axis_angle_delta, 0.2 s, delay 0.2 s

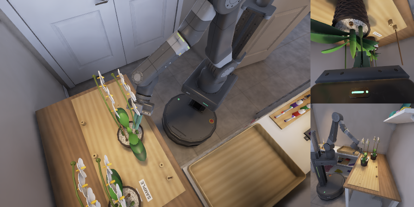R 580 -137 215, 73 26 -64, -34 94 0, 3. Base. Camera 708 57 874, -37 -26 -89, -62 79 2

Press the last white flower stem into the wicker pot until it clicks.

position: 0.1 0.1 -1.8; rotation: -0.08 1.00 -0.02 0.5; gripper: 0.0
base: 0.0 0.0 0.0
